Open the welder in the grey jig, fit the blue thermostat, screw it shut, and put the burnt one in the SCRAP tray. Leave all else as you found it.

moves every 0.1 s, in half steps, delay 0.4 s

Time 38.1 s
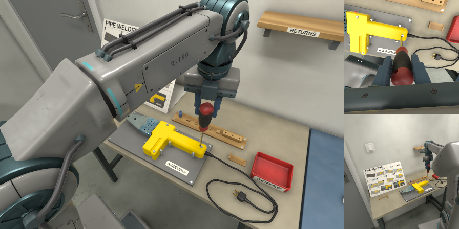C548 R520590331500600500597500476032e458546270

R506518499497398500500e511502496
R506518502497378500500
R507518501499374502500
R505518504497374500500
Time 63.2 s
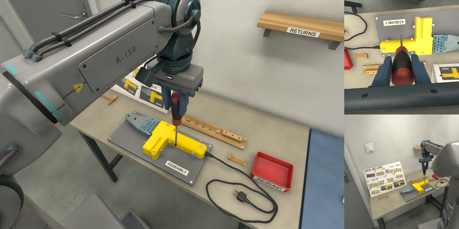C548 R499586330500600500419500558032e446545264

R465504492500618500500
R468504492500620500500
R472504493500620500500
R477506494500620500500e461506509
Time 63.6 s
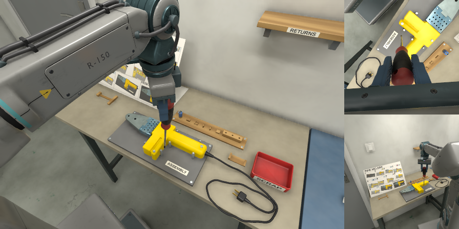C548 R489587329500600500500500600032e436545261

R483504496500620500500e463506513
R487504497497620500500e466506519
R493504496500618500500
R497504497500612500500
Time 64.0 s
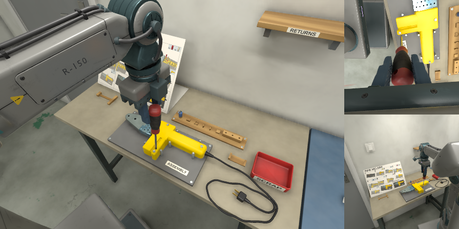C548 R484588327500600501575500567032e428545261

R498502499500572500500
R500500500500530500500
hold
hold
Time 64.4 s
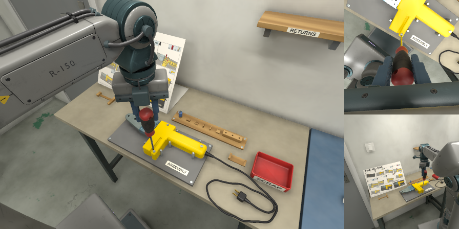C548 R482589327500600500600500500032e423546264

R500512500500486500500
R502522501500468500500
R502518501500432500500
R504510501500398500500
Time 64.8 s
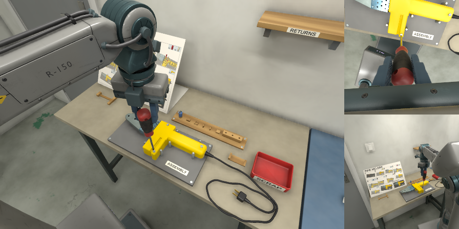C548 R482589327500600501597500477032e420547266

R505510504499378502500
R505510504499374502500
R502508504499374502500
R500508503500374503500
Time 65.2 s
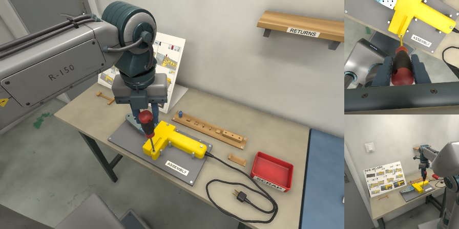C548 R482591327501600501598499520032e423546263

R499508504499374502500
R499508504499374502500
R499508504499374502500
R499508504497374503500
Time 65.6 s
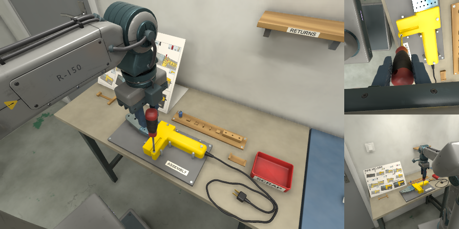C548 R483591328501600501547499588032e428545259

R497508503497374503500
R495508503497374503500
R494508501499374502500
R493508499497374503500e501500498
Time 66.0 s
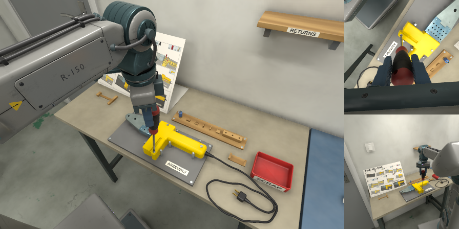C548 R482591328501600501472499596032e430545258

R494508498497374503500
R494508498497374503500
R495508496497374503500
R495508496499374502500
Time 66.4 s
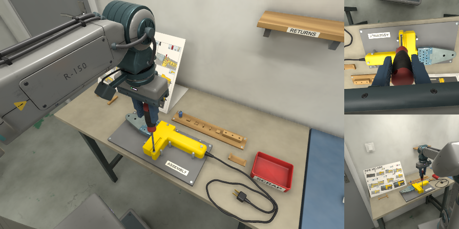C548 R482591329501600501404501529032e432545257

R497508495497374500500
R497508495497374500500
R499508494497374500500
R501508496499374502500
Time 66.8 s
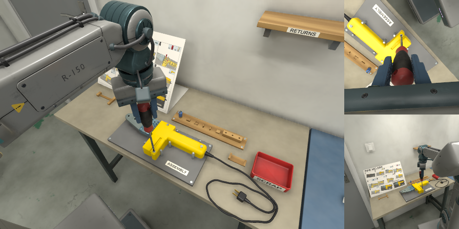C548 R481591329501600501411501455032e433545256

R501508496499374502500
R503508497499382502500
R501508498499424502500
R501508498499468502500
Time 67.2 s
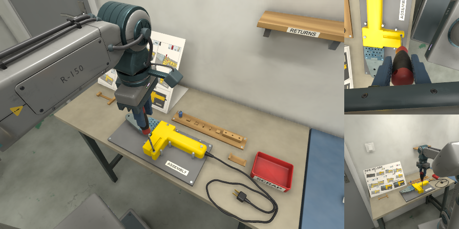C548 R480591328501600501478501402032e434545254

hold
hold
R500492500
R500478500499508502500
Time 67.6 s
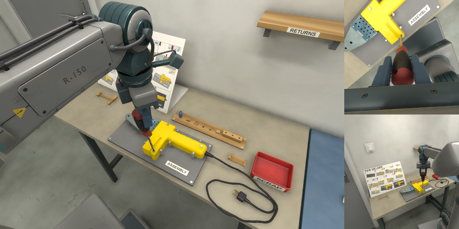C548 R480591327500600500543500410032e435544253

R499476502500550500500
R497490503500596500500
R499498504500622500500
R502500504498628499500
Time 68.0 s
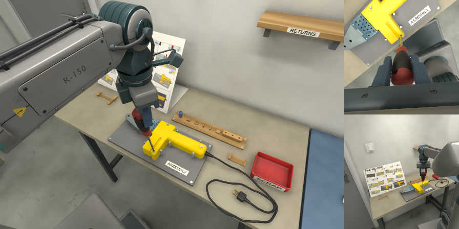C548 R480590327500600500544500410032e435545253

R502500504498628499500e491500511
R502502504500628500500
R503502503500628500500
R503500503500626500500
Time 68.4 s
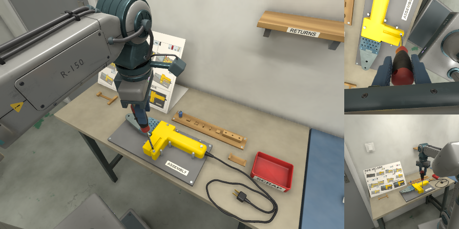C548 R480588328500600500479500402032e435544254

R505500504500626500500
R504500501500628500500
R506502499500628500500
R504500498500628500500
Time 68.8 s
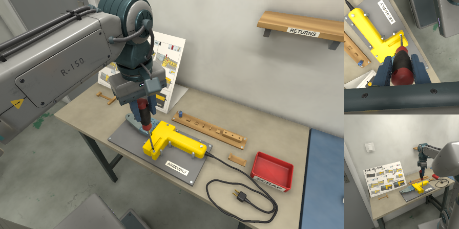C548 R481588329500600500410500456032e434544256

R504500498500628500500
R505500497500628500500
R504500495498628499500e487502510
R504500495500628500500
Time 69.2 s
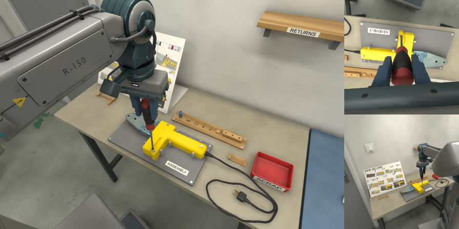C548 R482588329500600500415500552032e433545257

R501500496500628500500
R501500496500626500500
R499502494500628500500
R498502496500628500500
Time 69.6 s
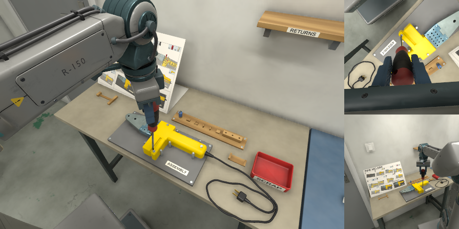C548 R482588328500600500477500597032e432545258

R498500496500628500500e477504515
R498498496498618499500
R498500499498578499500
R498500499500532500500
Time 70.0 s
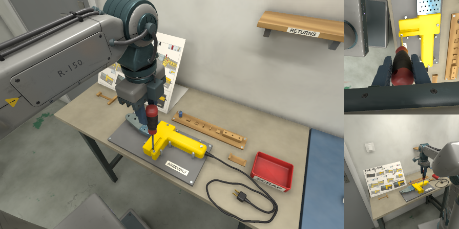C548 R482589327500600501570500571032e428545260

hold
hold
R502510501500486500500
R503520503500468500500
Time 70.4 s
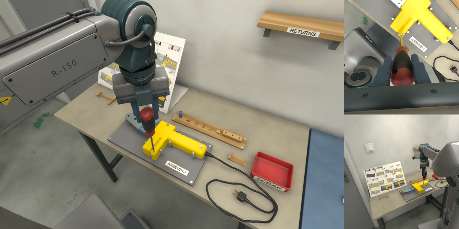C548 R482589327500600500598500522032e425546262

R503518503500432500500
R503508503500398500500
R502506504500380500500
R502506504499376502500
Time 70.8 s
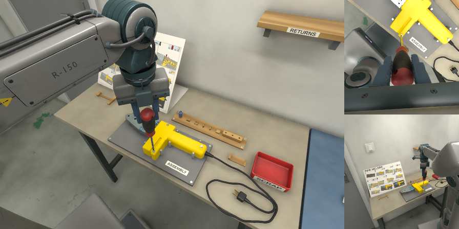C548 R482591327500600500595500531032e425546262

R502506504499374502500
R499506504499374502500
R499506504499374502500
R497506503499374502500
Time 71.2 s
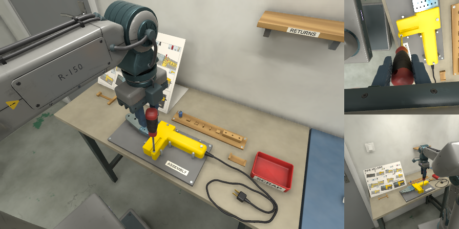C548 R483591328501600500546499589032e429545259

R497506503500374503500
R496506502499374502500
R493506502499374502500
R494506501499374502500
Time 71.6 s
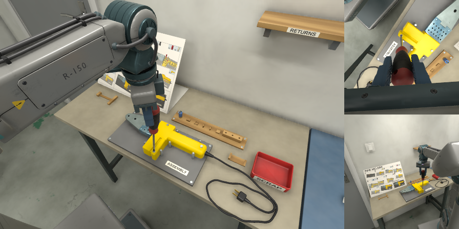C548 R483591329501600500472500596032e431545258

R496506499499374502500
R494506498499376502500
R494506498499376502500e498500499
R495506496499374502500
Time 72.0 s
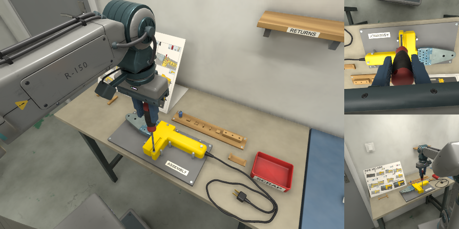C548 R482591329501600501404501529032e433545256

R495506496499374502500
R497504495499374502500
R498504496499374502500
R498504496499374502500
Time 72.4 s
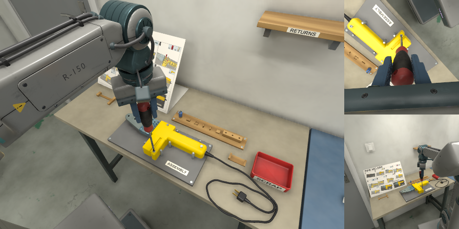C548 R481591329501600501411501455032e434545255

R501504496499374502500
R501502496499382502500
R501490498499424502500
R500478500499476502500
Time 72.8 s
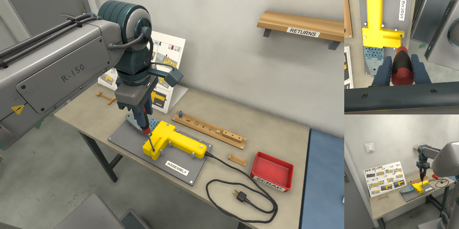C548 R480591328501600500489500401032e435545254

R499478502500544500500
R499490502500596500500
R499498504500622500500
R500500503500626500500
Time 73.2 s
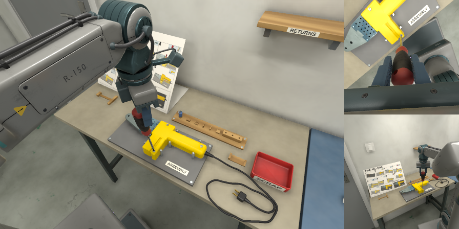C548 R480590328500600500542500409032e435545253

R502502504500626500500
R502502504500628500500
R505500504498628499500
R505500504498628499500e493502512
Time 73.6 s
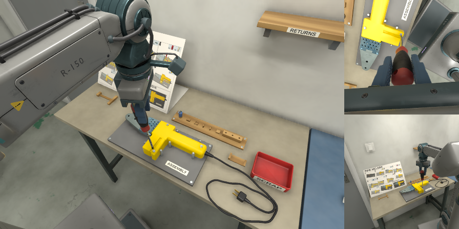C548 R480587328500600500479500402032e435544254

R504500501500628500500
R504500501500628500500
R506500499500626500500
R506500499500626500500
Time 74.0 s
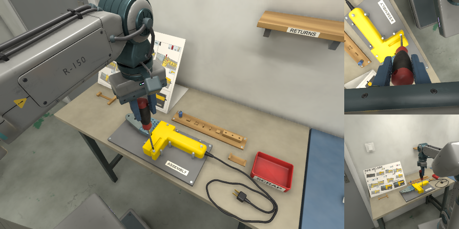C548 R481588329500600500406500466032e435545256

R504500498500628500500
R505500497498628499500
R504502495498628499500
R502500494500628500500
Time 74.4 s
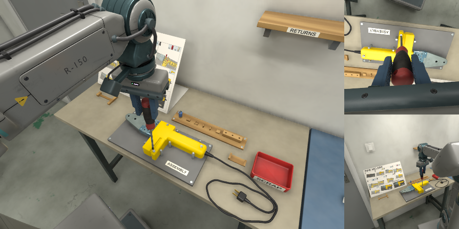C548 R482588329500600500415500552032e434545257

R501500496500628500500e482502509
R501500496500628500500
R501500496498628499500
R499500494498628499500
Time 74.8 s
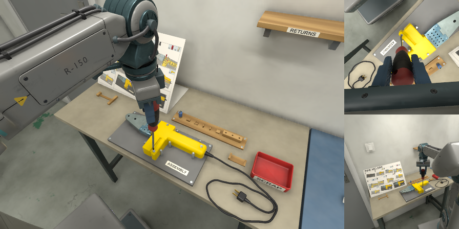C548 R483588328500600500488500599032e432545258

R498502496500628500500
R497502497500618500500
R497500497500576500500
R498498499498532499500
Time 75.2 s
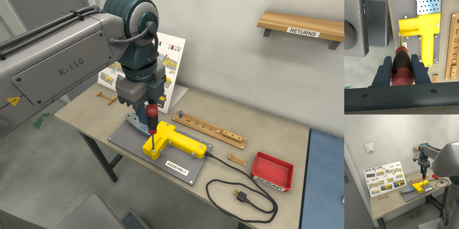C548 R483588327500600500570500571032e429545260

hold
hold
R503512500500486500500
R503522500502468501500
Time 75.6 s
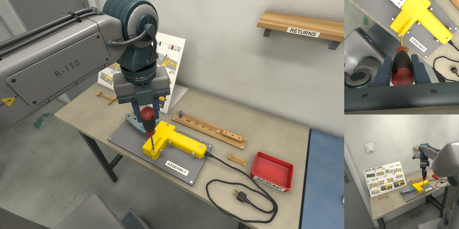C548 R482589327499600500597500523032e426546261

R503518503502432501500
R502506501500398500500
R502504504500378500500
R502504504500374500500
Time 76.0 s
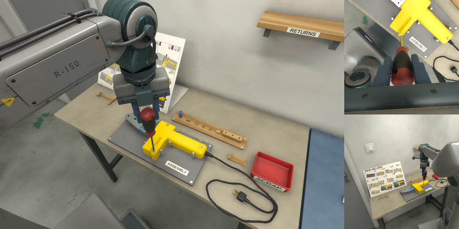C548 R482591327500600500595500531032e426546261

R499504504499374502500
R499504504499376502500
R497504503499376502500
R497504503499374502500
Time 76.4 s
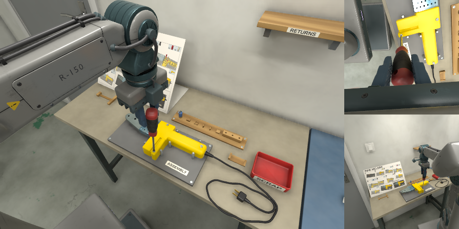C548 R483591328501600501546499589032e429545259

R496504502499374502500
R496504502499374502500
R494504501499374502500
R496504499497374500500e503500500
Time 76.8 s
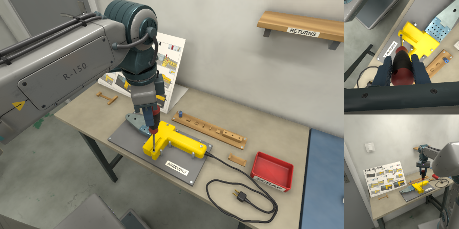C548 R483591329501600501461500592032e432545257

R494504498497374500500
R495504496497374500500
R495504496497374500500
R497504495497374500500
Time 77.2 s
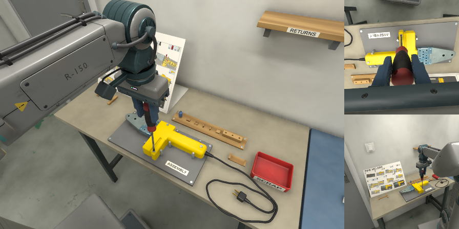C548 R482591329500600501404500529032e433545256

R497504495497374500500
R499504494497376500500
R499504494497376500500
R499504494497374500500
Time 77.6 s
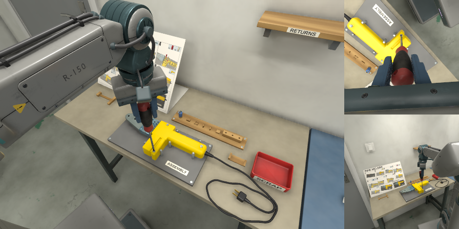C548 R481590329500600501417501445032e434545255

R499504494498374499500
R502502494500382500500
R503490497499424502500
R501476498499476502500
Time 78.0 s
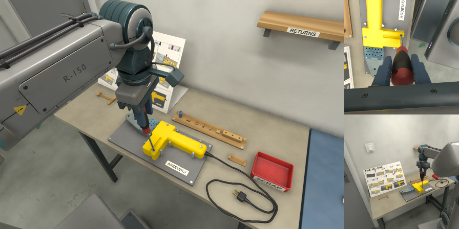C548 R480590328500600501489501401032e435545253

R499478502498542499500
R499490502500594500500
R499500504500622500500
R502500504500628500500
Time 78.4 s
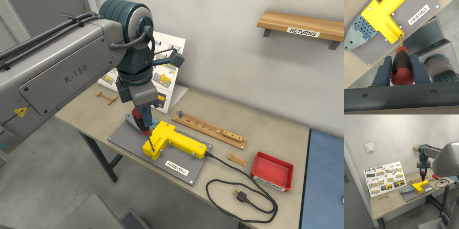C548 R481588327500600500541500409032e436545253

R502500504498628499500e491500511
R502500504498628499500
R502500504498628499500
R505500504500626500500
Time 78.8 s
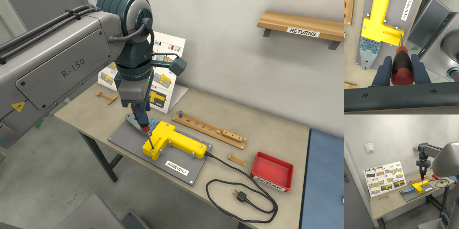C548 R480587328500600500468500405032e436545254

R506502502500626500500
R504500501500628500500
R503500500500628500500
R506500499500628500500
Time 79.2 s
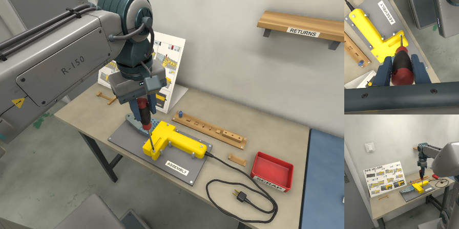C548 R481587329500600500410500456032e435545256

R505500497498628499500
R505500497498628499500
R503500497498628499500
R503500497500628500500e484502507
